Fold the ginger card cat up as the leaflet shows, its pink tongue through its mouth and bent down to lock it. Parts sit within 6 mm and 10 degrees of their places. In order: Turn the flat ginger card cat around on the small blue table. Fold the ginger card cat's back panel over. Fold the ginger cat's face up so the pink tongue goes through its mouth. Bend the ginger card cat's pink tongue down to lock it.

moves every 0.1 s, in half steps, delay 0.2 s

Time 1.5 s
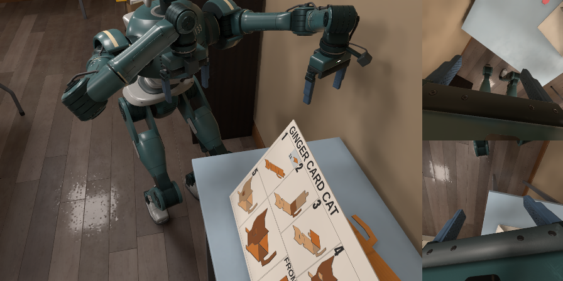C543 R483645455500600499582500558110e425623421 L577645452500600499418499442110e575622520

hold
B499498495
B497492482
B494485464
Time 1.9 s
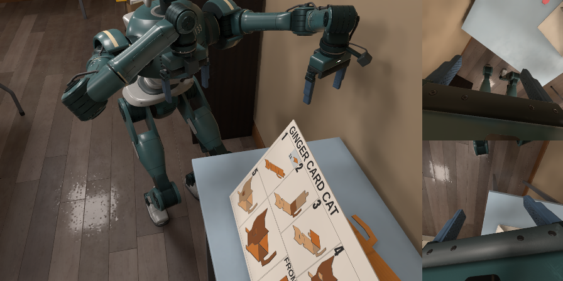C543 R483645455500600499582500558110e425623421 L577645452500600499418499442110e575622520

B491478448
B489474437
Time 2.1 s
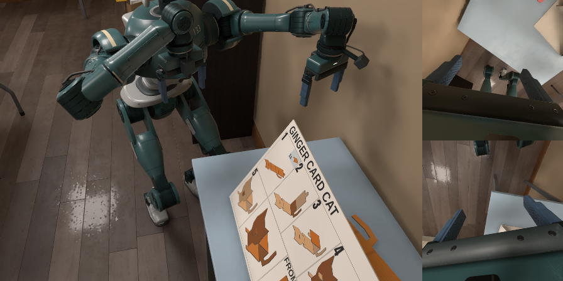C543 R478645454500600499583501555110e421623421 L572645448499600499417499445110e574622518

B488472433
B488472434
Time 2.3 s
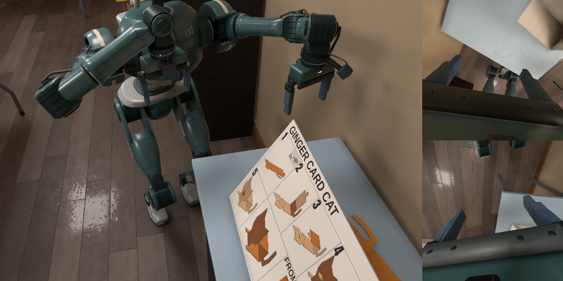C543 R466645451500600499588501548110e408623423 L559645437499600499412499452110e567622508

B489475441
B492480452
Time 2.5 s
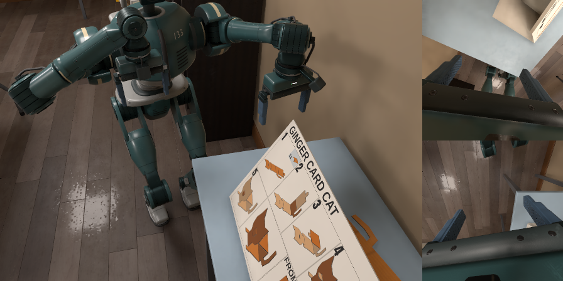C543 R450645449500600499592500539110e391623428 L541645426500600499408499461110e557622496

B495487469
B499495486
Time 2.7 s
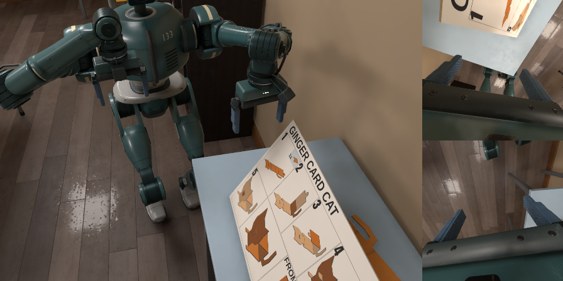C543 R437645449500600499595500531110e375623433 L526644418500600500405500469110e547622486

B509499492
B525498485
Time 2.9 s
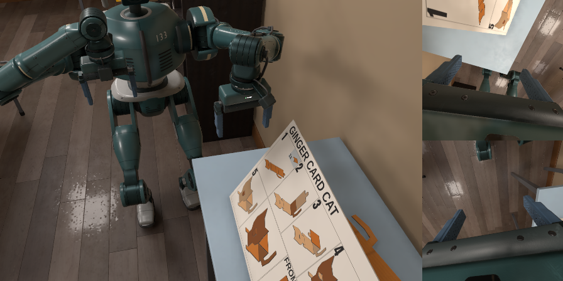C543 R431645449500600499596500527110e366623437 L518644415500600500404500473110e541622481

B540495475
B547493470
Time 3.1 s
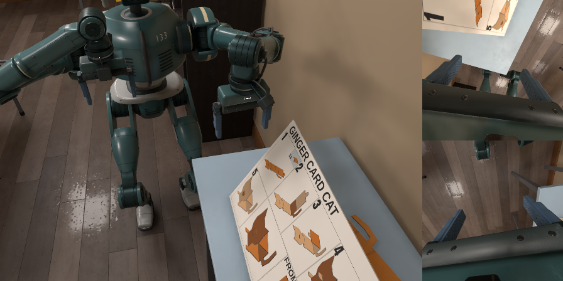C543 R431645448500600499596500526110e365623436 L518644413500600499404499474110e540622479

B545494471
B534495478
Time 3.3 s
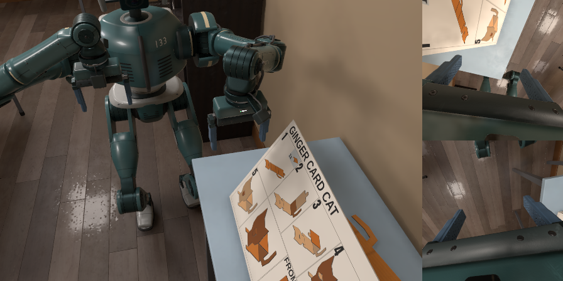C543 R429645439500600499597500522110e363623431 L514645400499600499402499478110e540622468

B517498489
hold
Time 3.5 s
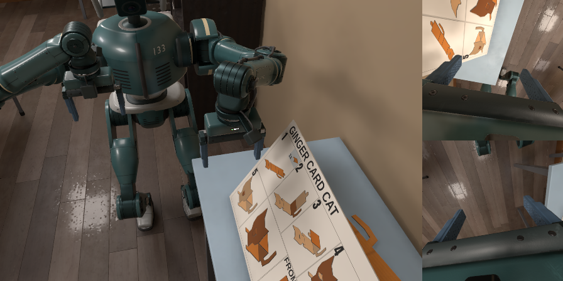C543 R426645429500600499598500518110e360623425 L510645387499600500402499482110e538622453

hold
hold
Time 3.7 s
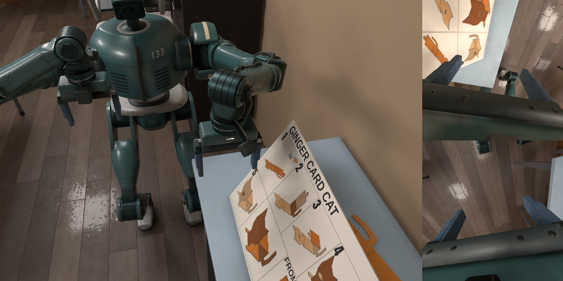C543 R425645426500600499599500517110e358623421 L508645383500600500401500483110e537622446

hold
hold
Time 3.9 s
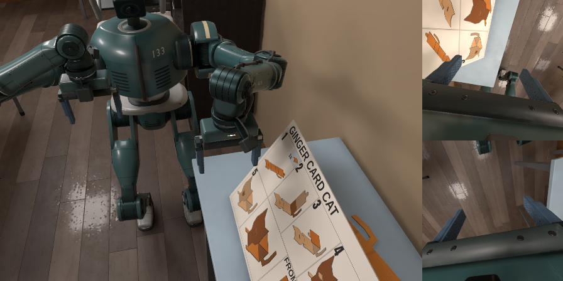C543 R425645428500600499598500517110e358623422 L509644385499600499401499483110e537622447

hold
L499502526500498500479e527496519
L500508555e552488538
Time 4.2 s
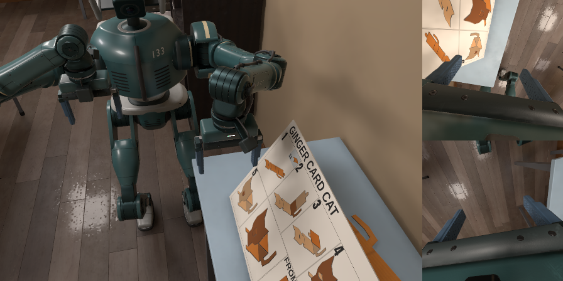C543 R425645428500600499598500517110e358623422 L509645385499600499401499483110e537622447

L506512583500496500500e572480561
L512518594500496500500e576480572
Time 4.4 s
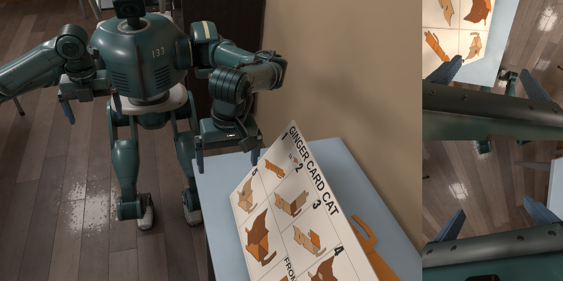C543 R425645427500600499598500517110e358623422 L508645386500600499402499483105e539622448

L524524598500496500500e575476584
L534528596502494500500e570486589
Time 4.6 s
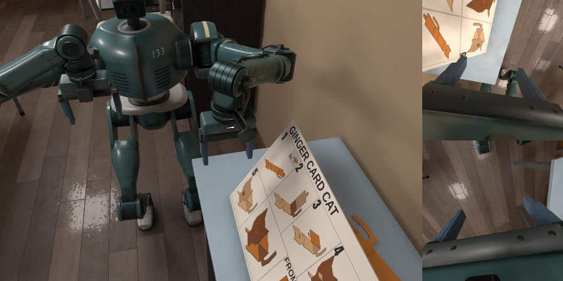C543 R425645428500600499598500517110e358623422 L509646394500600499402500481089e546620454

L545532592502494502500e565508584
L555536586502494502500
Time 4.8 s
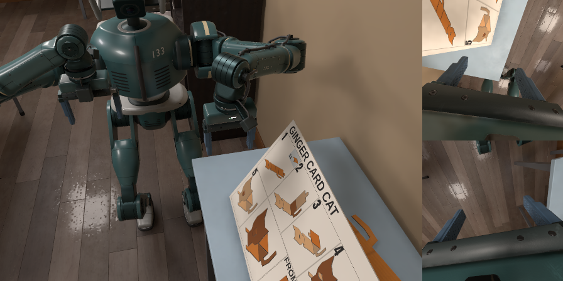C543 R425645428500600499598500517110e358623422 L511649404500600498402500480089e554617462

L564538578502496500500
L570540569502496500500
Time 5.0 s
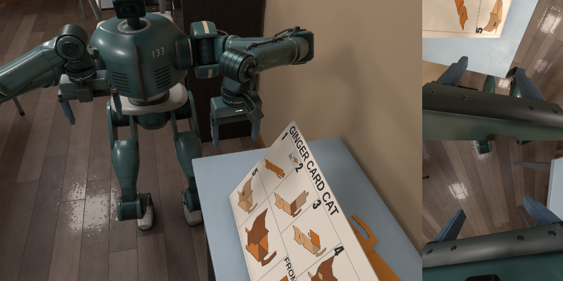C543 R425645428500600499598500517110e358623422 L516652414500600499403500478089e561618471

L576542559502494500500
L582544552502494500500
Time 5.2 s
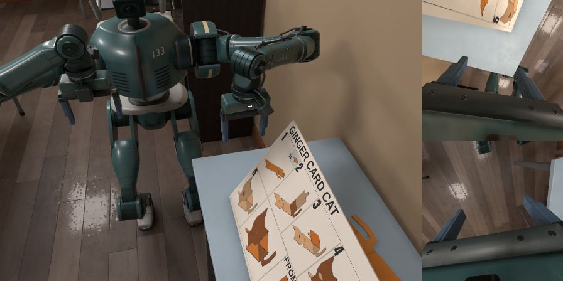C543 R425645428500600499598500517110e358623422 L522656422500600499403499476089e567622480

L586544541502496500500
L590546530500496498500
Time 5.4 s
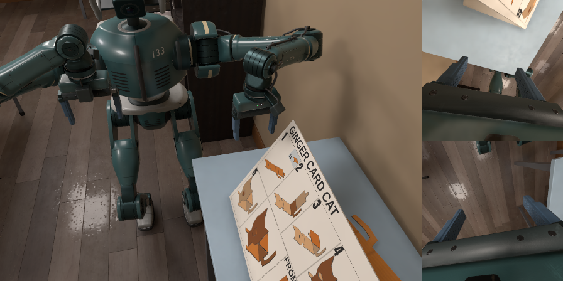C543 R425645428500600499598500517110e358623422 L530660429499600499403499474089e571626489

L590548517500494498500
L593548506502494500500
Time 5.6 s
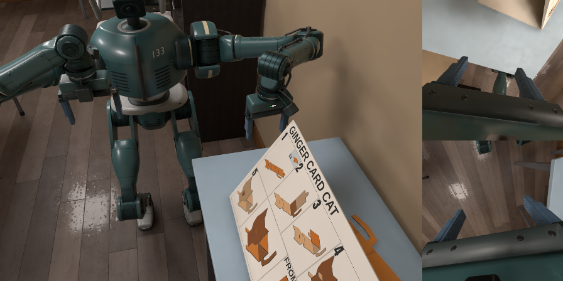C543 R425645428500600499598500517110e358623422 L539665433499600499404499473089e574631497

L592546489502494500500
L589544472500494498500
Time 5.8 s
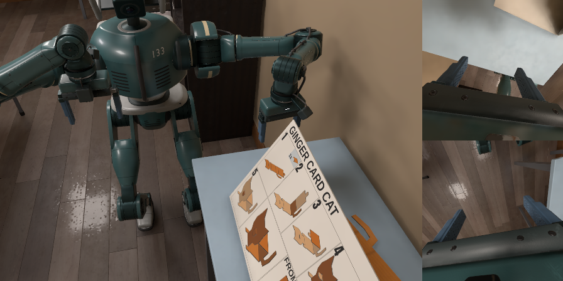C543 R425645428500600499598500517110e358623422 L549670435500600499404499471089e576634504

L580542452500494498500e497496475
L571538436500494498500
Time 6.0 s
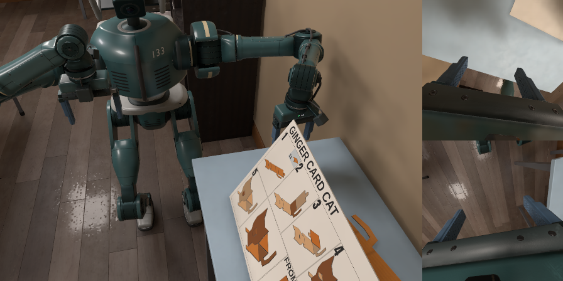C543 R425645428500600499598500517110e358623422 L559675434499600500405499469089e576636506

L558530420498494498500
L544524409498494500500
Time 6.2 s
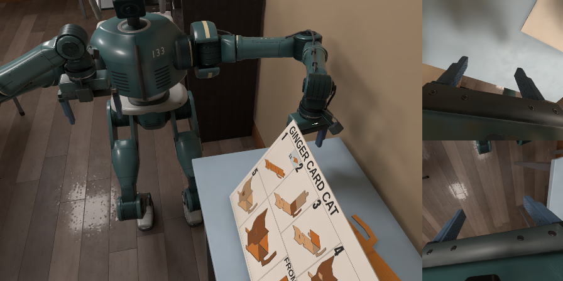C543 R425645428500600499598500517110e358623422 L567680430499600500406499467089e576636504

L528518399498494500500
L516512395498494498500
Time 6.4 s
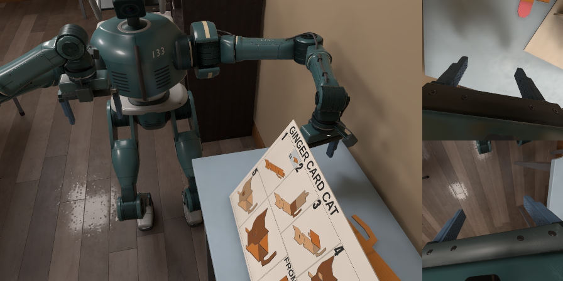C543 R425645428500600499598500517110e358623422 L574683422500600500406500465089e575635497

L504506393498496498500
L497502400498496500500
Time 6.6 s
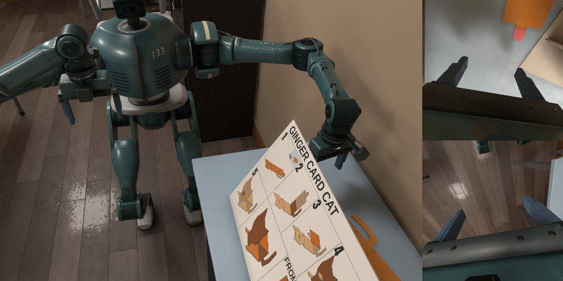C543 R425645428500600499598500517110e358623422 L578685412499600500407499462089e572635487

L491500419
L491498441500498498500
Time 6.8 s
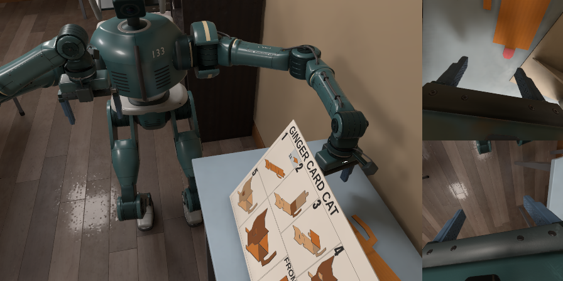C543 R425645428500600499598501517110e358623422 L579686402500600500408500461089e567635476

L492498466
hold
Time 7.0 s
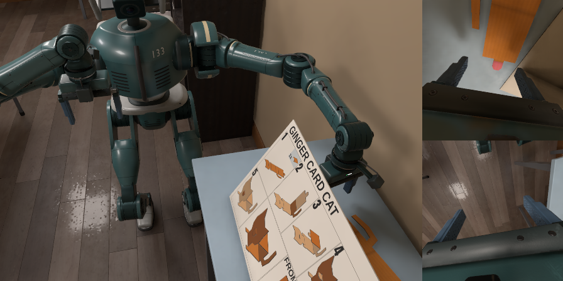C543 R425645427500600499598501517110e358623422 L578686393499600500408499460089e561635466

hold
hold
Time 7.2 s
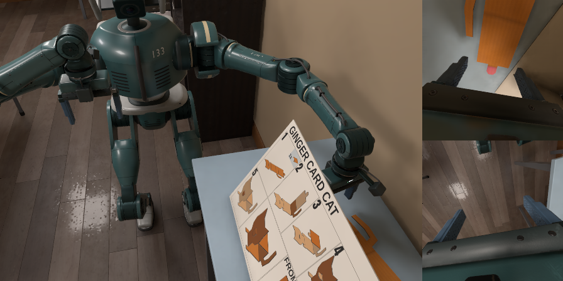C543 R425645427500600499598500517110e358623422 L577686389500600501409500460089e557635461

L501522494
L502544490
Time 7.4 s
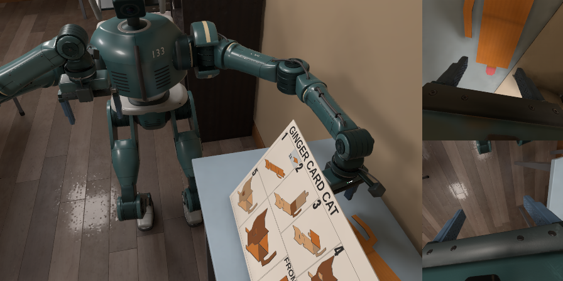C543 R425645428500600499598500517110e358623422 L577686389500600501409500460089e557635461

L502554490
L500546492
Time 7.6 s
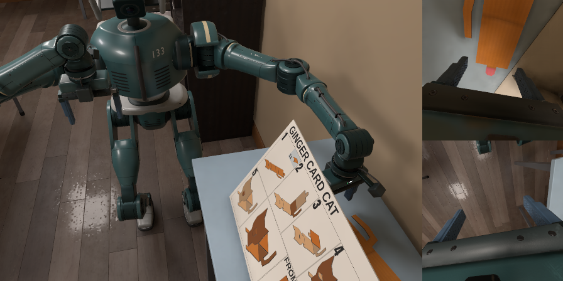C543 R425645428500600499598500517110e358623422 L577687388500600500409500459089e557636460

L499534496
L500522500
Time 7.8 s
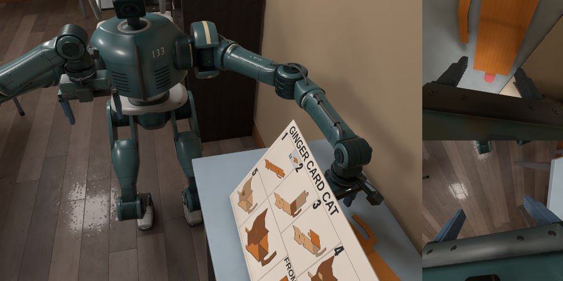C543 R425645427500600499598500517110e358623422 L578693387500600501409500459089e556639459

hold
L500504500
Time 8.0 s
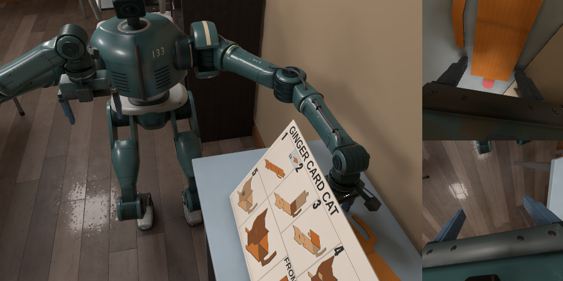C543 R425645428500600499598500517110e358623422 L578697387500600501409500459089e555641458

L500504500500498500500
hold
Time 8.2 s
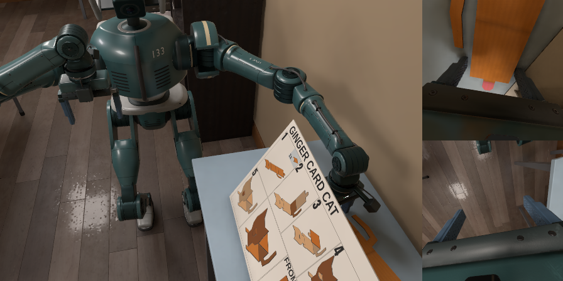C543 R425645428500600499598500517110e358623422 L578698387500600500409500459089e555641458

L500504500500500500500
L500504500500500500494
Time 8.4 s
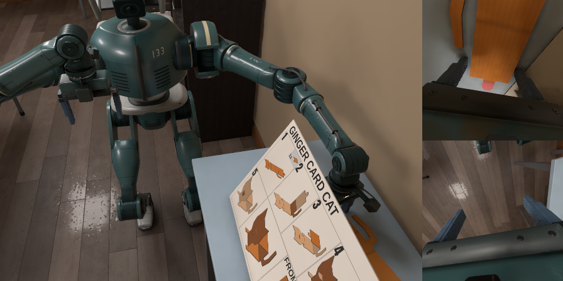C543 R425645428500600499598500517110e358623422 L578698387500600500409500459089e555641459

hold
L500502500500500500494
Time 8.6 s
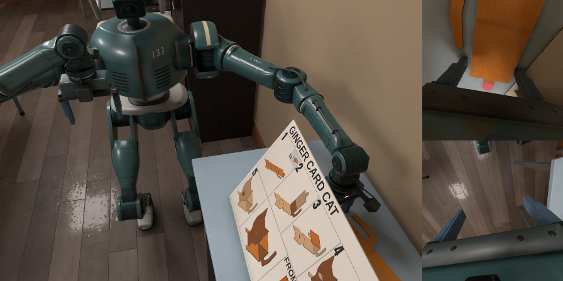C543 R425645428500600499598500517110e358623422 L578698387500600500409499459089e555641459

L502502500500500500494
L502502500500500500494
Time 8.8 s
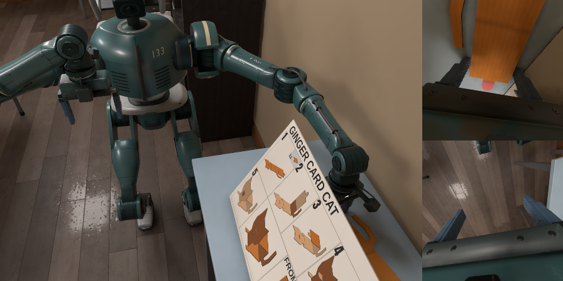C543 R425645428500600499598500517110e358623422 L577698387500600499409499459080e556641459

hold
L500502500500500500494
